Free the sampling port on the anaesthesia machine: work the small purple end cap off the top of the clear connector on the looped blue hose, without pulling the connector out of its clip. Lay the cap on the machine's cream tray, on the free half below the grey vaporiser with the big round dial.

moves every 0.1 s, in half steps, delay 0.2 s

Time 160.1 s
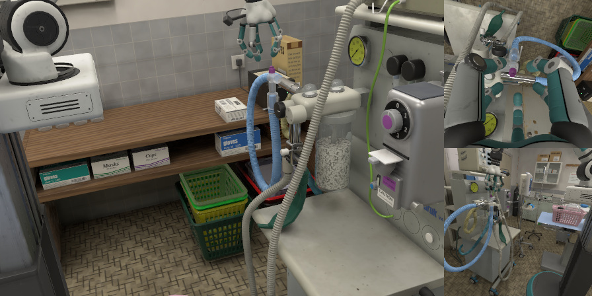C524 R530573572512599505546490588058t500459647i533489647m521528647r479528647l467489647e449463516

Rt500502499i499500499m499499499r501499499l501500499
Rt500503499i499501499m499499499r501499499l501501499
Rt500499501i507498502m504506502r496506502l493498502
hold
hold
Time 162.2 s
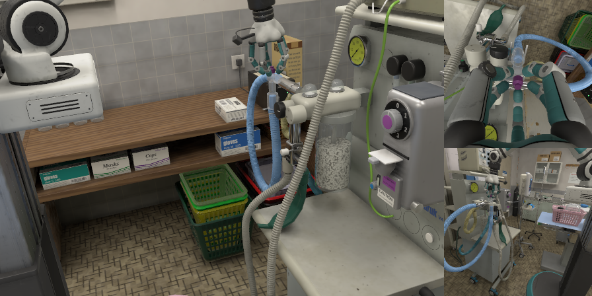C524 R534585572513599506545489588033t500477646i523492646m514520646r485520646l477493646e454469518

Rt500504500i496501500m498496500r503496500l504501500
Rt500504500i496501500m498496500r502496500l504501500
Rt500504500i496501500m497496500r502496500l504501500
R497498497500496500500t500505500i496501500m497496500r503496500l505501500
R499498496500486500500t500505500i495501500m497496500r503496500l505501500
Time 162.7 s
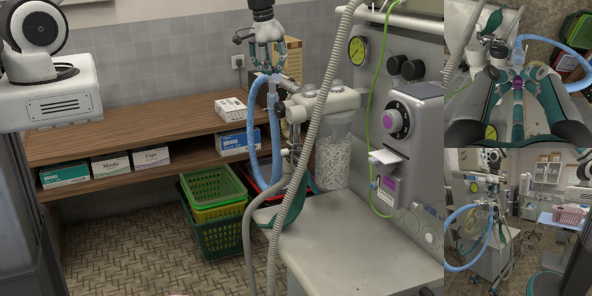C524 R534584571513599506545489588021t500482647i518494646m511515647r489515646l482494647e454469518

R499498498500476500500t500506500i495502500m497496500r502498500l506501500
R499498498502470499500t500507499i495502500m500500499r500500499l501500499
R501498497502464499500t500509498i500500499
R501494497502464499500t500509496i491502495m494491495r508491495l512504494
R504488499501468497500t500519487i476507483m484478483r519477482l529510481
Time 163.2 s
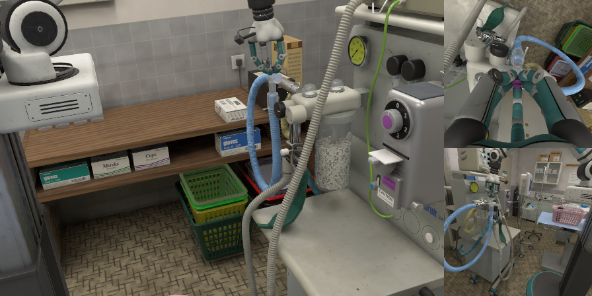C524 R534584571511599508528489595017t500485649i514496648m509513647r488514648l483494648e455468517

R504478501501482497500t500528478i465511470m477468469r526466467l540514467
R500472500500494500500t500532475i463513465m474467464r525464462l541515462
R497480497500498500500t500530476m474468464
Rt500530477i464513466r525464462
Ri465513467m474469465
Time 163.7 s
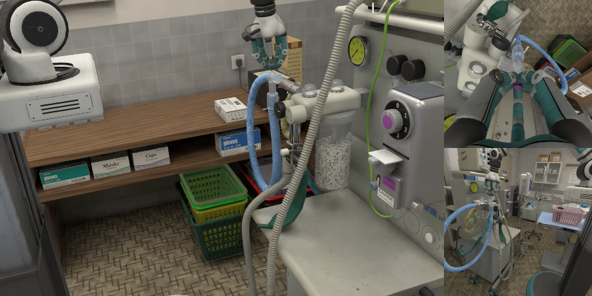C524 R534580572510599510511489599012t500488647i510496645m509510646r490514647l486495647e454467516

Rt500529477r525465463l541515462
R499498492
R498496475
R497494456
R496496436500504500500
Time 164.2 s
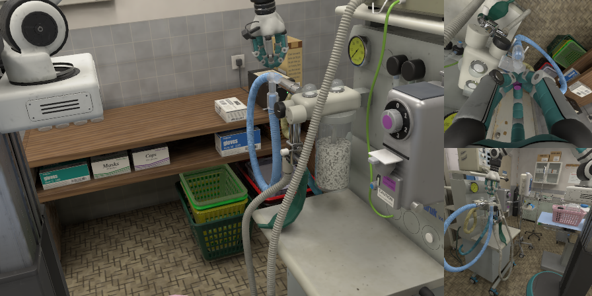C524 R534579570510599510510489599012t500488647i510497645m509510646r490514647l486495647e453466515

R497500420502508499500i465513467m473469465r524464462
R499510407501512497500
R502520399501514497500
R505532401501516497500t500529478m473470465r525464462l540516463
R506542402501518497500
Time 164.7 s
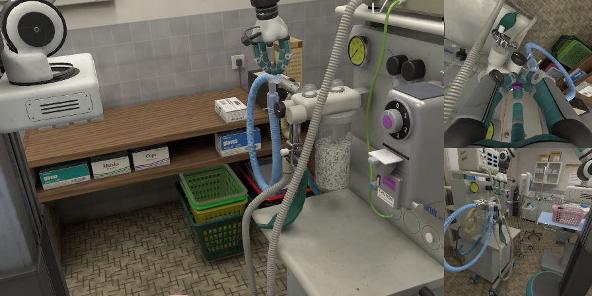C524 R534582548512599510518487598012t500488647i510497645m508511646r490514647l485495647e452460506

R508552408501516497500
R511558411501516497500
R514566419501518497500
R514572425501518496500t500528478
R516578431501516496500i466513468r525463461
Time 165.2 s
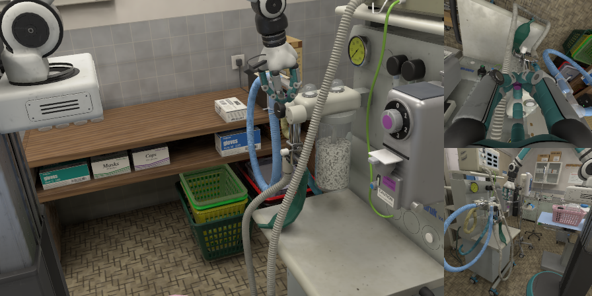C524 R538597524516598510533485593013t500488647i510497645m508511646r490514647l485495647e458463498

R518580436501516497500
R519584445501516497500
R521588450501516496500
R521592457501516496500
R522592460501518497500t500528479i467514469m472471465l540517462
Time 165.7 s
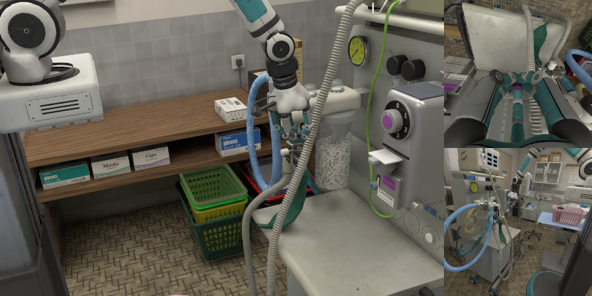C524 R543620508520598508546483587013t500488647i510497645m508511646r489513647l485495647e471476493

R524594466501518497500
R526596472501516496500
R525596476501516496500
R525596481501516496500
R526596484502516495500
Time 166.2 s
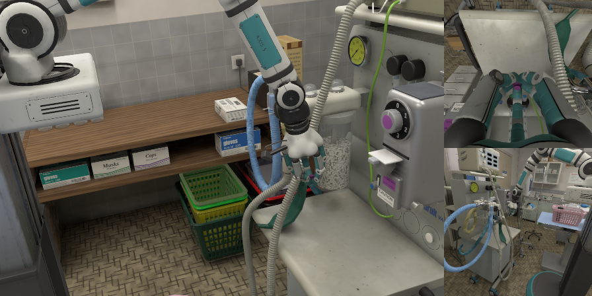C524 R551646500523597506559481578013t500488646i510498645m507512646r488513647l485495647e483498490

R528598488502518495500t500527480i467512470r527464460l540519462
R528598490501518497500
R528598494501516497500i468508471m478466464r531466459l538524462
R529598498501510496500t499525481i470504474m482464466r535469459l536528462
R528596501t499521484i474496480m492460468r543475459l532532463
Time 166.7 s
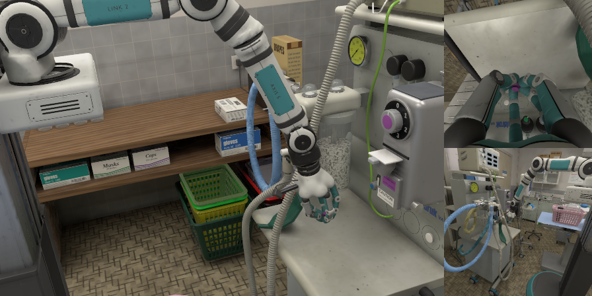C524 R559674497526597503571479568017t500493644i504509640m492518643r477504646l489490646e489526489

R526588501499502498500t500519484i479495482m500463475r540482469l535520465
R524576502
R518560504
R513546506
R508528504
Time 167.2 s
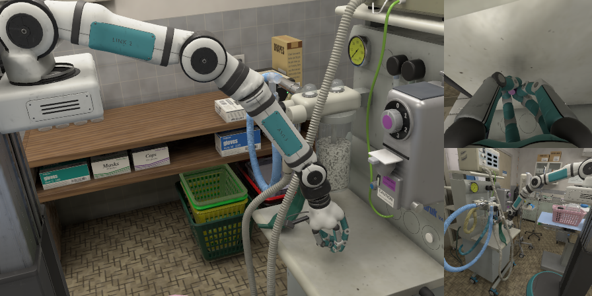C524 R566697497527596502572478566018t500498641i498513635m484516639r475495642l491488645e484558489

R504514501
R502504499
hold
hold
hold
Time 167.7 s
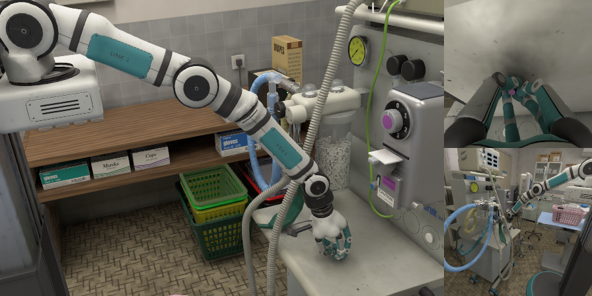C524 R567701498527596502572478566017t500498641i497513634m484515639r475495642l492488645e480567489

hold
Rl533523465
R498498501
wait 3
R497494499t500514489i486493490m504468483r536489478l529521474
Rt500509494i492491496m508474490r532494485l522518482
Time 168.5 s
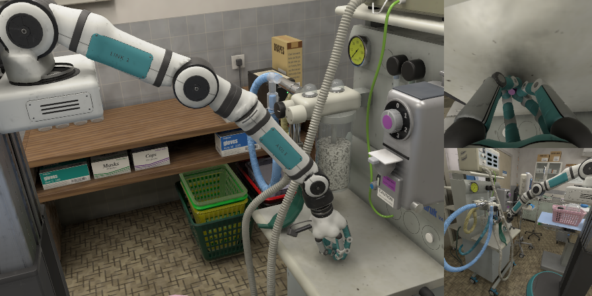C524 R567702498527596502572478566017t500498641i497513634m484515639r475495642l492488645e480567489

R500494500t500504497i497489501m512479495r529499491l516516487
Rt500502498i500488503m514481498r527502494l513514490
Rt500501499i502488504m515483499r525504495l511513492
R497498499t500501499i502489504m514485500r524505496l510513493
Rt500502499i501497502m506490499r516501497l508510495
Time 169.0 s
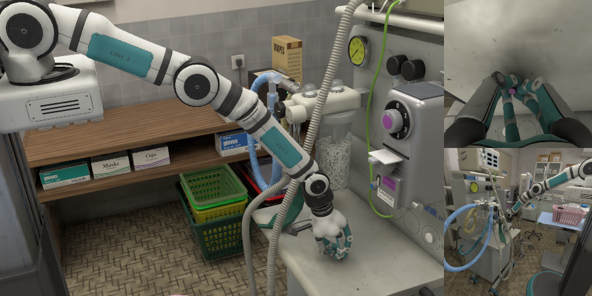C524 R568701498527596502572478566018t500494644i502509638m489516642r475498644l489487647e481566489

Rt500503498i497500499m498496498r505497498l504504498
Rt500503498i495504496m494498497r500495498l501500499
Ri496503496m495498497r500496498l501500499
Rt500501498m496499497r500496498l500500499
Rt500500499i500500499m498500498r500498498
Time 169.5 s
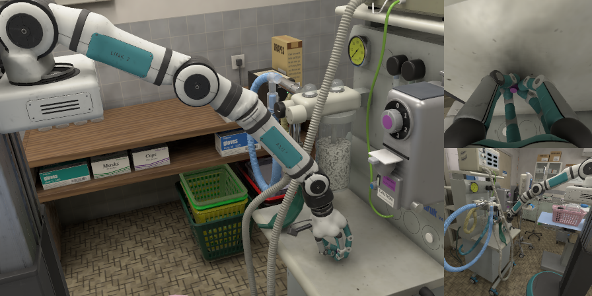C524 R568701498527596502572478566021t500492644i504509639m491519643r473501645l487486648e481566489

Rt500498499i502499499m500501498r500500498l498500499
Rt500491500i509494503m509503501r500506499l494502499
Rt500484501i515489506m519504503r507517501l492501499
Rt500481503i518487508m520508504r505520502l490500500
Rt500485503i518488506m519506504r505519503l488502501
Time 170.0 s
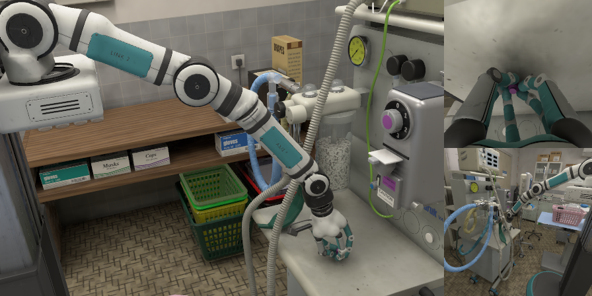C524 R568701498527596502572478566026t500484644i510504640m497520643r474505644l483487646e481566489

Rt500487503i516491504m515506503r501515502l487502501
Rt500488502i512494501r501509501l491502500
Rt500488502i507496501
Rt500489502i506497501r501502500
Ri505497501m501500500
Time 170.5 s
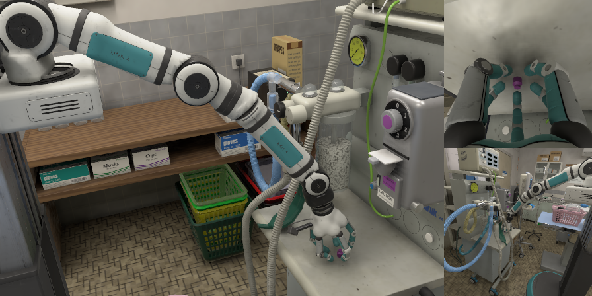C524 R568700498527596502572478566050t500469645i530491646m519527647r479527647l468489647e481566489

Rt500491503
Rt500494502i501499501m500499500r501499500l501501500
Rt500501500i495501499m497495498r504495498l506502498
R493502498t500505499i490503497m494491496r506491496l511504496
R495500498t500507498i488504496m493490495r507490495l511504495
R497496499502500499500t500497502i504499502m503504502r497504502l495498502
R497492499m505507503
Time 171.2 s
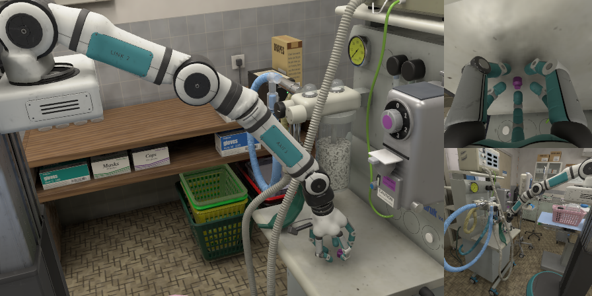C524 R567700498527596502572478566040t500469645i526492644m516522644r484522644l475492644e481565489

R497488499t500495502
R497486499l496499501
R496478499i502499500
R493466498
R484450497
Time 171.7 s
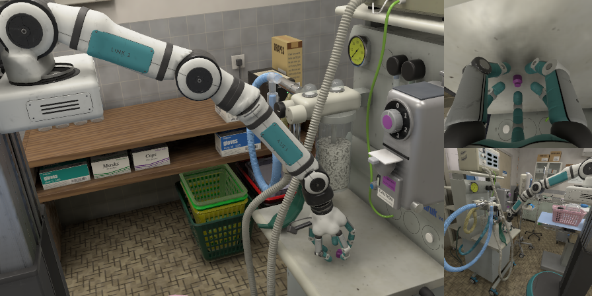C524 R567698498527596503572478566051t500466646i531490647m519527646r480527647l468490647e483560489

R478436497
R467428497
R458430496
R460442495
R469460496
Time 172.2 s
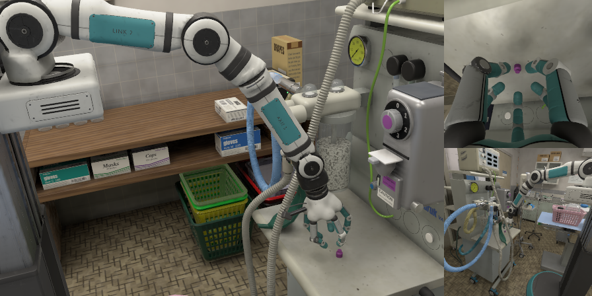C524 R561683497528596503572477566051t500466646i532489647m520527646r480527647l468490647e489534490

R482478498
R493492498
hold
hold
hold
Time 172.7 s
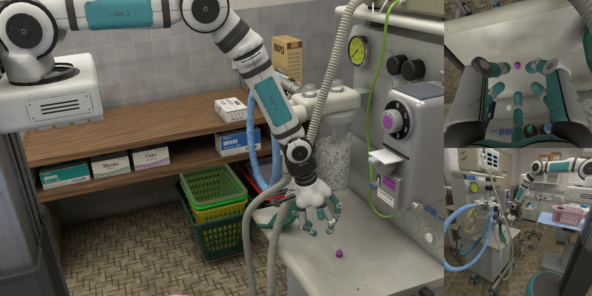C524 R556676497527596503572478566051t500466646i532489647m520527646r480527647l468490647e489527490

hold
hold
hold
hold
hold
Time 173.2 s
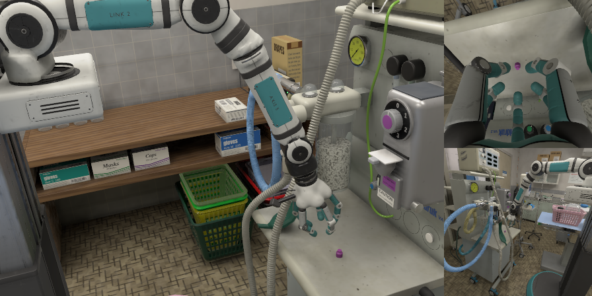C524 R556676497527596503572478566051t500466646i532489647m520527646r480527647l468490647e489527490

hold
hold
hold
hold
hold
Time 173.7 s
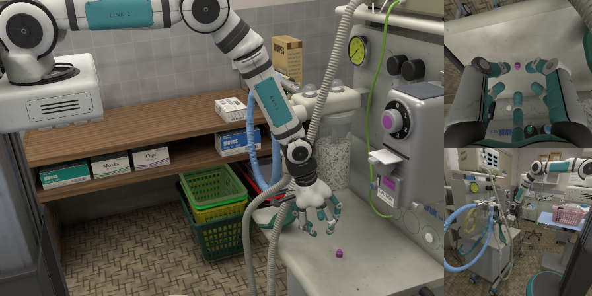C524 R556676497527596503572478566051t500466646i532489647m520527646r480527647l468490647e489527490

done
